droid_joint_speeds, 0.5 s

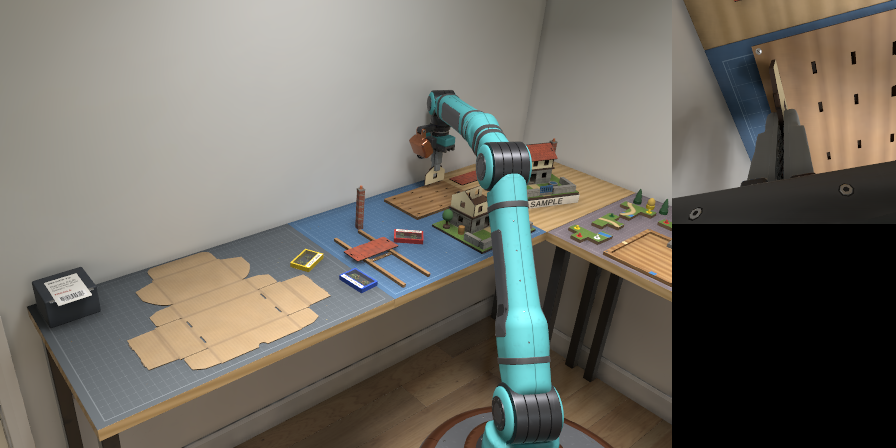R joints 30 32 64 0 84 -119, 845 -452 82, 0 0 -100, -100 1 0, 3. Base. Camera -553 1078 942, 69 -55 -47, -61 -79 3

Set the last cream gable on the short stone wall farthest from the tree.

[0.11, -0.29, 0.24, 0.00, 0.06, 0.85, 1.00, 0.000, 0.000, 0.000]
